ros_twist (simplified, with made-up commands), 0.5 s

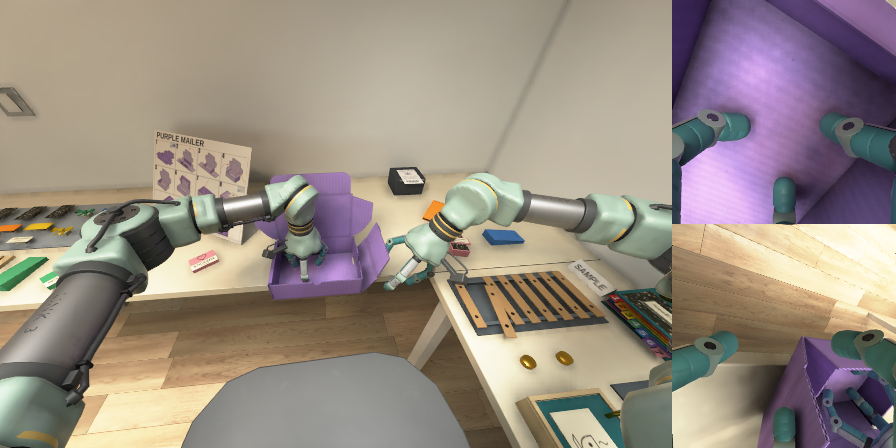R 417 -191 81, 2 47 -88, 17 87 47, 74, tips 0 -45 147, 39 23 147, -39 22 146. L 514 21 16, 1 0 -100, 53 85 1, 57, tips 0 37 146, 31 -17 145, -32 -18 145. Base. Head -7 40. Camera 107 -12 516, 76 -9 -65, -12 -99 0

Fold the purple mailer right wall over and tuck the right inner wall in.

right_twist: {linear: {x: 0.035, y: 0.042, z: -0.024}, angular: {x: -0.17, y: -0.62, z: -0.19}}
right_gripper: {position: 0.074}
right_thumb: {thumb_x: 0.000, thumb_y: 0.000, thumb_z: 0.000}
right_index: {index_x: 0.000, index_y: 0.000, index_z: 0.000}
right_middle: {middle_x: 0.000, middle_y: 0.000, middle_z: 0.002}
left_twist: {linear: {x: 0.000, y: 0.000, z: 0.000}, angular: {x: 0.00, y: 0.00, z: 0.00}}
left_gripper: {position: 0.064}
left_thumb: {thumb_x: 0.000, thumb_y: 0.000, thumb_z: 0.000}
left_index: {index_x: 0.000, index_y: 0.000, index_z: 0.000}
left_middle: {middle_x: 0.000, middle_y: 0.000, middle_z: 0.000}
cmd_vel: {linear: {x: 0.000, y: 0.000}, angular: {z: 0.000}}
head: {pan: 0.00, tilt: 0.00}
